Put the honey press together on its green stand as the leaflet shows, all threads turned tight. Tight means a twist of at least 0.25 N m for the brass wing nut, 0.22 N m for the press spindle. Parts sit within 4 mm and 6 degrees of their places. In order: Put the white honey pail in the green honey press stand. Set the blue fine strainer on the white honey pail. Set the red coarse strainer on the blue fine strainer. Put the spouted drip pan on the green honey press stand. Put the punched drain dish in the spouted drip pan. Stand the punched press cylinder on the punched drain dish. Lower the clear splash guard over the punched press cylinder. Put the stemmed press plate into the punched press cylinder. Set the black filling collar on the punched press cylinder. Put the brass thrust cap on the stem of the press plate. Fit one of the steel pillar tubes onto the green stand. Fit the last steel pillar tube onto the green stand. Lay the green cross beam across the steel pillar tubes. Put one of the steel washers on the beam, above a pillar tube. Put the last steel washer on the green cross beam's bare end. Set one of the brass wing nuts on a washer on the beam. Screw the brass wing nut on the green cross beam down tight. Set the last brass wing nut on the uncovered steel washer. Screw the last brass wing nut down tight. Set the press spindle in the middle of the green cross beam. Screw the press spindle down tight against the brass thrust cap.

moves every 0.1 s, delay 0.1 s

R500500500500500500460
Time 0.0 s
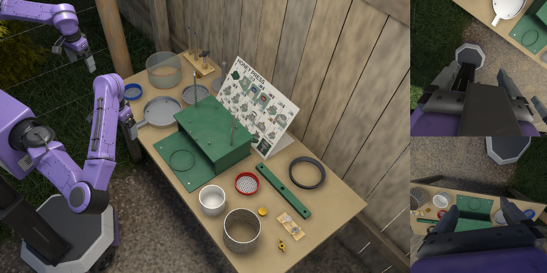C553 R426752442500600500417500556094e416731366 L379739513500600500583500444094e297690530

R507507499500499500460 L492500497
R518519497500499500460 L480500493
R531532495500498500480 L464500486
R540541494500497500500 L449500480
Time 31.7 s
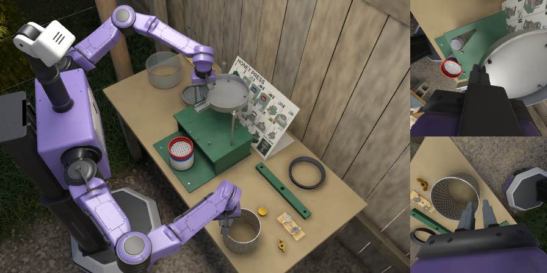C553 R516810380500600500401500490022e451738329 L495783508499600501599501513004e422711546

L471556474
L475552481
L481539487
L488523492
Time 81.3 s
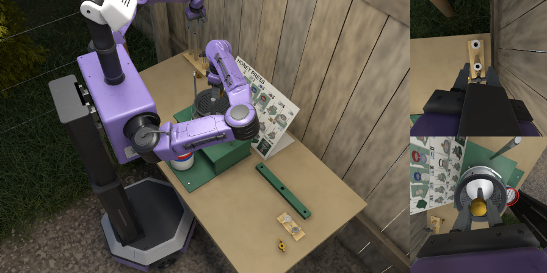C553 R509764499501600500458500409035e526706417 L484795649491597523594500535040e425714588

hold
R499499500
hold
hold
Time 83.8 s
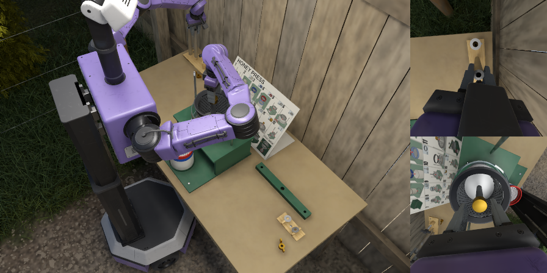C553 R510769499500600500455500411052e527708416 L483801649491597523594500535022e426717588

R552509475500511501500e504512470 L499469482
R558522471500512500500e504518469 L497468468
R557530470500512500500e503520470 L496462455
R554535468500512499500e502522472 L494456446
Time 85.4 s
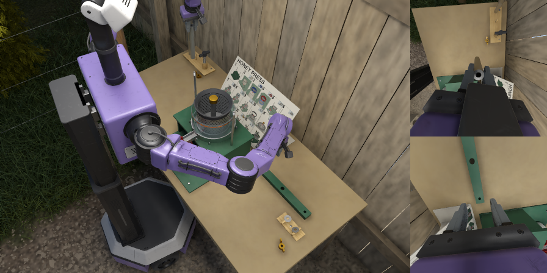C553 R570819449500600500419500442052e525735385 L483748580491597523594500535022e405681577

R534541456e497518499 L504459439
R528535463 L504459439
R521526472 L505459439
R512515484 L504459438e516483480
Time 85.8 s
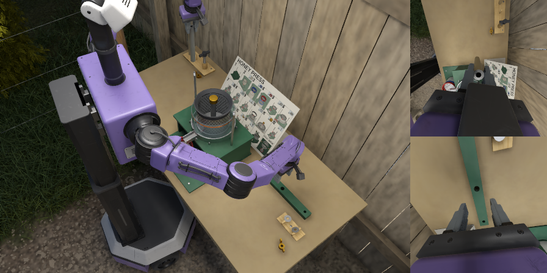C553 R579830437500600500419500442052e524739384 L484736562491597523594500535022e407676571

L504459438e517485480
L503460439e519487481
L502462441e520488479
L502469452
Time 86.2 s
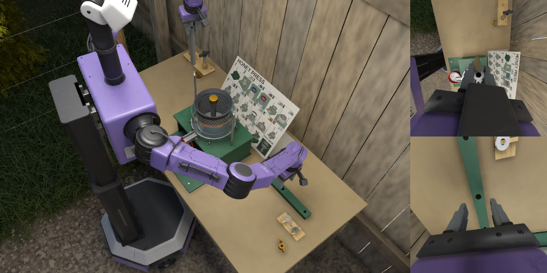C553 R581833434500600500419500442052e524741385 L485721539491597523594500535022e414669562

L502478466
L501487482
R500499500
hold
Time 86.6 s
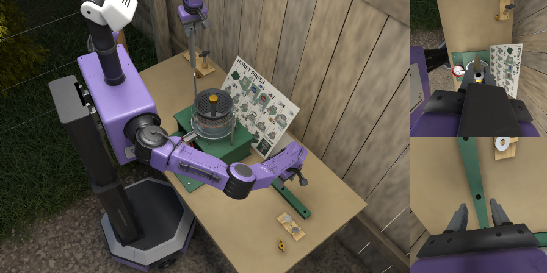C553 R581833434500600500419500442052e524741385 L486715531491597523594500535022e417667559

hold
L500499499
hold
L507503498499500504500
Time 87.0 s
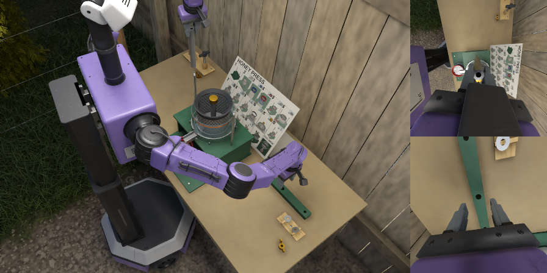C553 R581833434500600500419500442052e524741385 L486715531491597522594500535022e417667558

L519511497497501511500
L524516497496501514500
L519518497
L509513498499500504500
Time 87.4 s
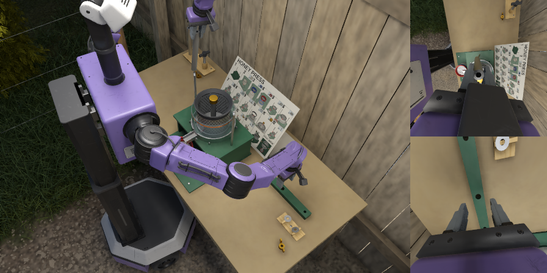C553 R582833434500600500419500442052e524741385 L492720530479596519593513534022e427668554

L499507499
L493502499
L493501499
L494501498500500499500
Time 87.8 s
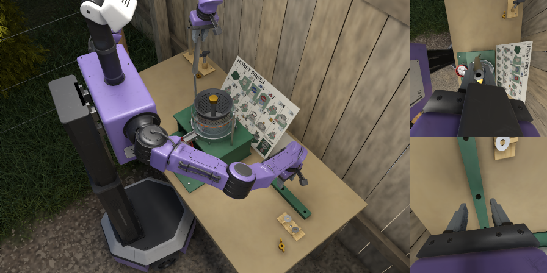C553 R581833434500600500419500442052e524741385 L492722529479596519593513534022e428669555

L492500496501500497500
L488499494502500494500
L484499494503500491500
L484499495503500491500
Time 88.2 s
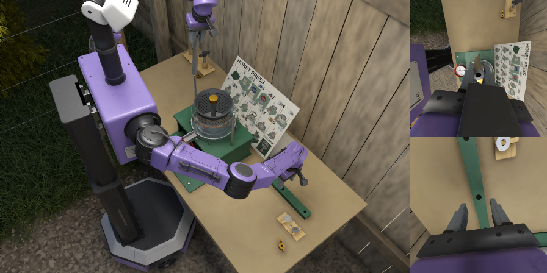C553 R582833434500600500419500442052e524741385 L489723528485596521594507534022e425669557

hold
hold
hold
hold
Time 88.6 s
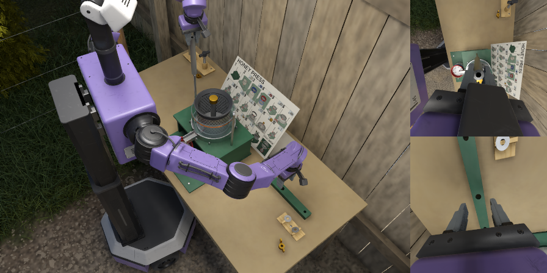C553 R581833434500600500419500442052e524741385 L486723528492597523594500535022e420669560

hold
L495502498500500499500
L493505497500500498500
L494507497500500498500
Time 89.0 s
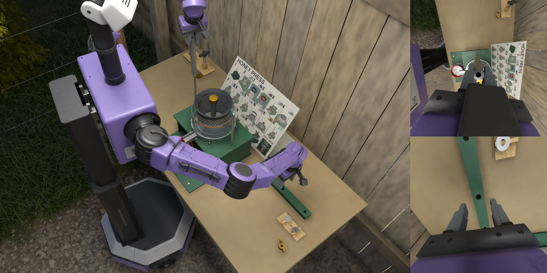C553 R581833434500600500419500442052e524741385 L486723527493597524594499534023e420669560

L496508498
L497509499
L498509499
L498507500
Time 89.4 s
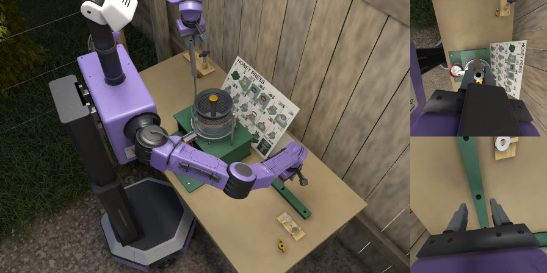C553 R581833434500600500419500442052e524741385 L485727527495597524594496535023e419670562

hold
hold
hold
hold
L501507500500500503500
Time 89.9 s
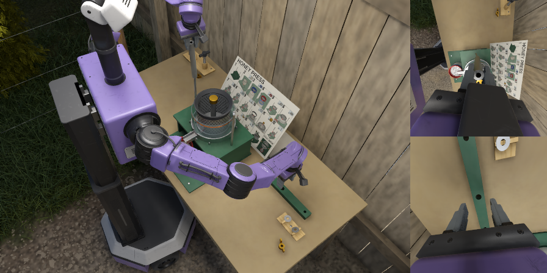C553 R581833434500600500419500442052e524741385 L485728527495597524594496534022e419670562

L504516502499500505500
L505529502
L504538502
L502545501
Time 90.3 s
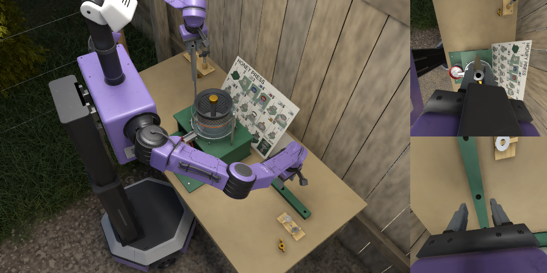C553 R581833434500600500419500442052e524741385 L486734527492597523594500535022e422672563

L500547500500500501500
L499548500
L499548500
L499548500
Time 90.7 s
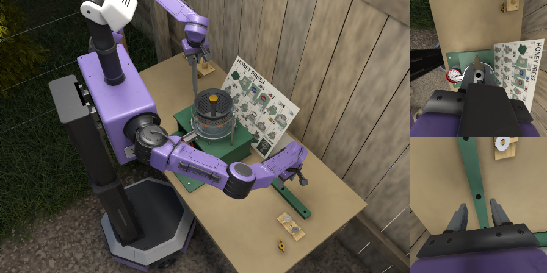C553 R581833434500600500419500442052e524741385 L487753528491597523594500535022e429678567

L500548499
L500547499
L499544499
L500537499
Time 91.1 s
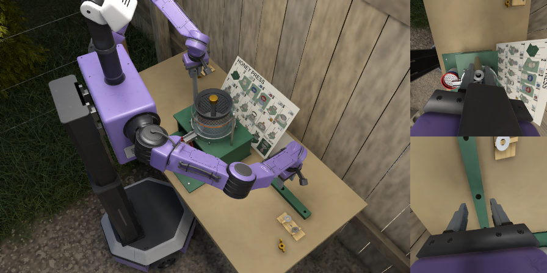C553 R581833434500600500419500442052e524741385 L487770528491597523594501535022e436685569

L500529499
L500517499
hold
hold
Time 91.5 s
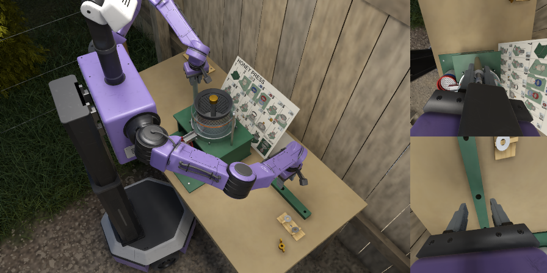C553 R581833434500600500419500442052e524741385 L487777528491597523594501535022e439688569

hold
hold
L500501500500500499518
hold
hold
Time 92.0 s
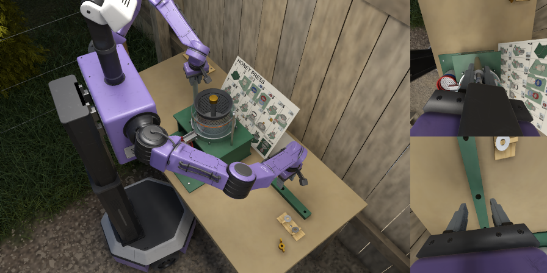C553 R581833434500600500419500442052e524741385 L487777528491597523594500535025e439688569

hold
L499490500
L499473500
L500457500
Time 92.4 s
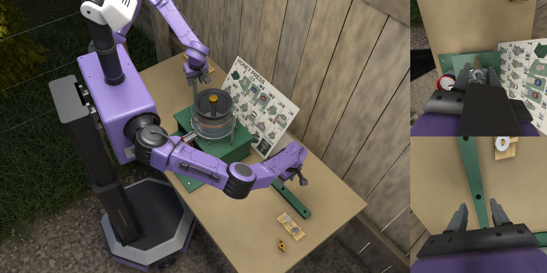C553 R581833434500600500419500442052e524741385 L487776528492597523594500535040e437687569

L500448500
L499450507501500501500
L497458522502502501500
L496473540502503501500
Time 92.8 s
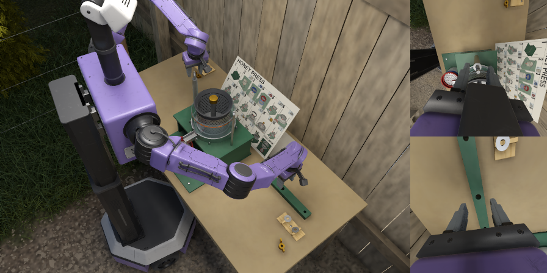C553 R581833434500600500419500442052e524741385 L487762528492597524594500535040e432682568

L494492555503504501500
L493507565503504502500
L492516569503504502500
L493519570504503501500
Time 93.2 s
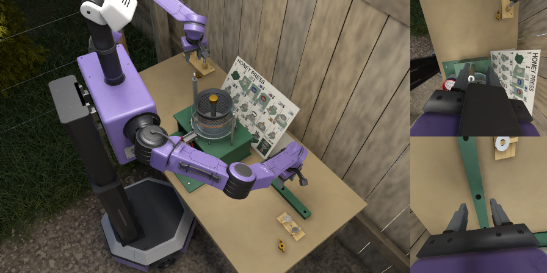C553 R581833434500600500419500442052e524741385 L485757547492596527595500530040e419682575

L493521569504503501500
L493522569504504501500
L493523569504504501500
L493523570504504501500
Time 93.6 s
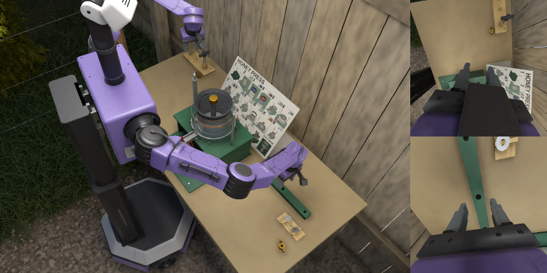C553 R581833434500600500419500442052e524741385 L482764570492595530597500526040e410687580

L493523570504503501500
L493523570504504501500
L493523569504504500500
L493523569504504500500
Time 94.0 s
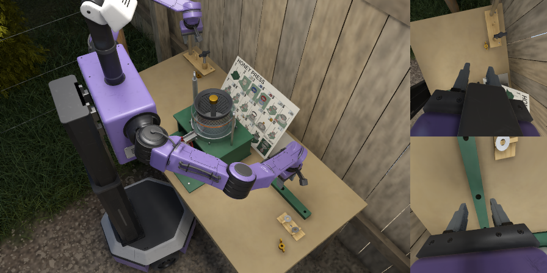C553 R581833434500600500419500442052e524741385 L480770591492594533597500523040e406692583

L494523570504504500500
L494524570504504501500
L495524570504504501500
L495524569504504501500
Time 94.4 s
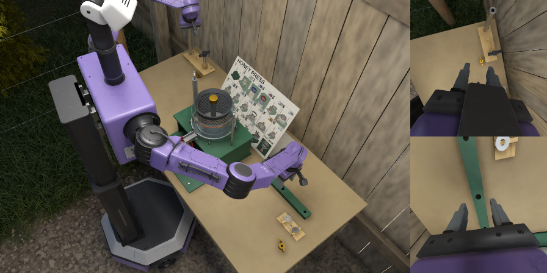C553 R581833434500600500419500442052e524741385 L478779617493592537598500518040e404699587

L495524569504504500500
L495525569504504500500
L495525569505504500500
L496524567504504500500
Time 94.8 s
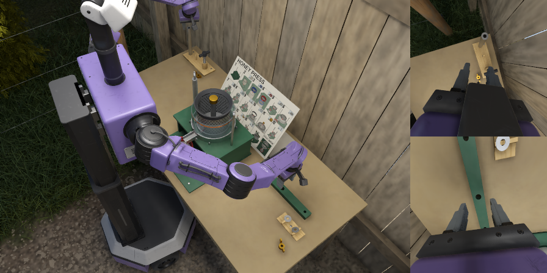C553 R581833434500600500419500442052e524741385 L477786638494591541599501514040e407704589

L496522562504504500500
L498516548
L499509528503502499500
hold
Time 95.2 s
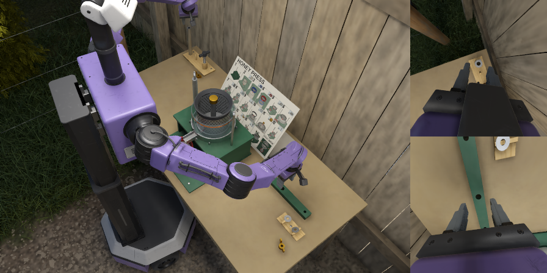C553 R581833434500600500419500442052e524741385 L475794659495590544599501510040e415712590

hold
hold
L500501500
L500503501500500500508
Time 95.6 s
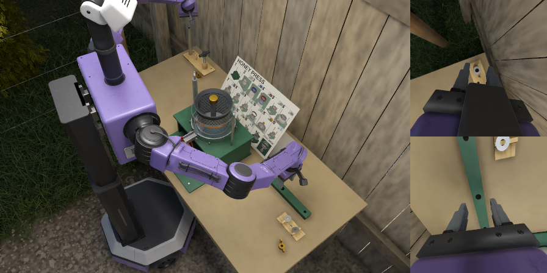C553 R581833434500600500419500442052e524741385 L475794661496589545600500509040e415713590

L500515500
L501529500
L501540499
L501541500
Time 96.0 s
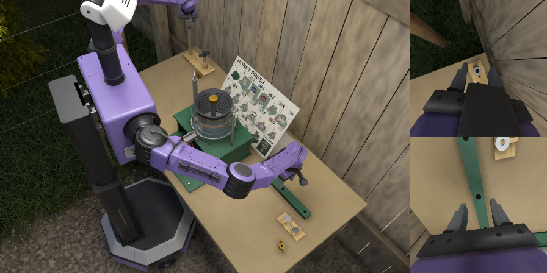C553 R581833434500600500419500442052e524741385 L475800662496589545600500509048e418717590

L500530500
L500515500500500500500
hold
hold
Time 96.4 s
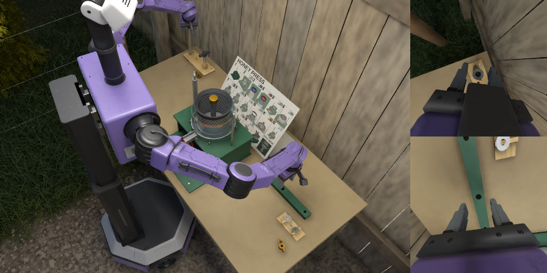C553 R581833434500600500419500442052e524741385 L475810662496589545600500509048e420721590

hold
hold
L500500500500500500460
L499500500500500500460
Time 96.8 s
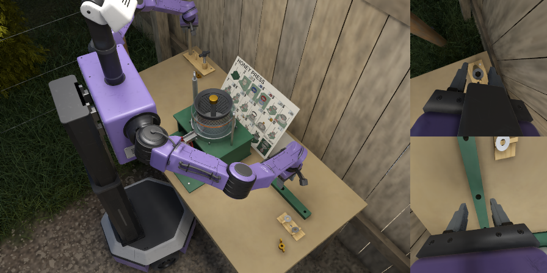C553 R581833434500600500419500442052e524741385 L475810662496589545600500509046e420721590

L499500500500500500469
hold
L500493500
L500481500
L501469500
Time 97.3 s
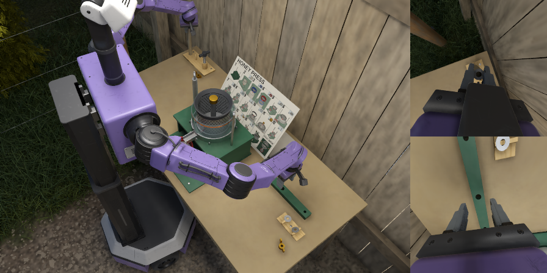C553 R581833434500600500419500442052e524741385 L475810662496589545600500509022e420721590

L501462499
L498460492
L495461481
L491465466
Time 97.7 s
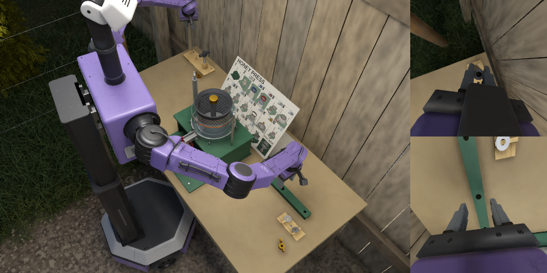C553 R581833434500600500419500442052e524741385 L475799661496589545600500509022e417715590

L486470450
L484476439
L483480432
L487483430
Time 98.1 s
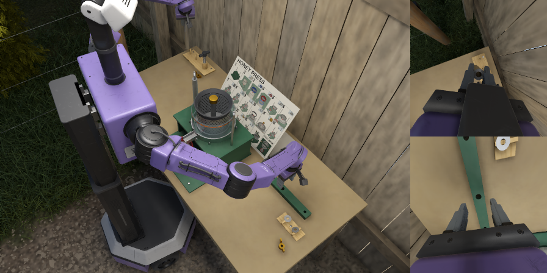C553 R581833434500600500419500442052e524741385 L471788647496589546600500509022e403706590

L492485429
L499487429
L507488429
L516489430
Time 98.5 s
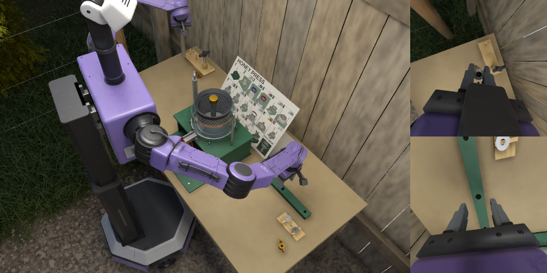C553 R581833434500600500419500442052e524741385 L468783621496589545600500509022e394701587

L524491432
L532492435
L537492437
L540489439
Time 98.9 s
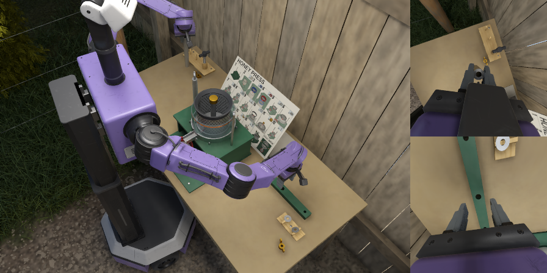C553 R581833434500600500419500442052e524741385 L475780601496589546600500509022e402696586

L540486440e551487484
L541482441
L540479442
L540476442
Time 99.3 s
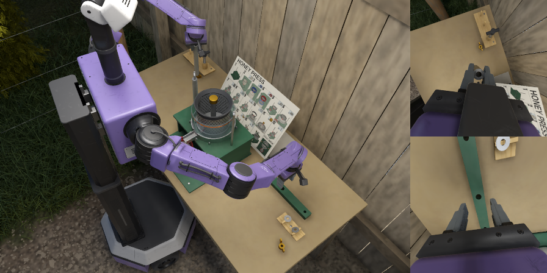C553 R581833434500600500419500442052e524741385 L490775579495589545600500509022e423689578

L540474443
L540472443
L539471444
L539469445500503499500
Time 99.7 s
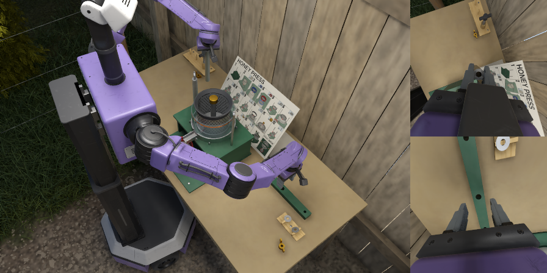C553 R581833434500600500419500442052e524741385 L502768563495589545600501509022e434686570

L539468446500508499500
L538467446500514500500
L538466446500519500500
L536465445500522500500
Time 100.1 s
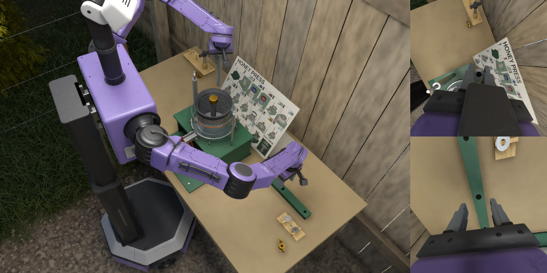C553 R581833434500600500419500442052e524741385 L516757545499589546600500502022e446683558

L534465445500523499500
L531464443500524499500
L528464442500524499500
L522463441500524499500
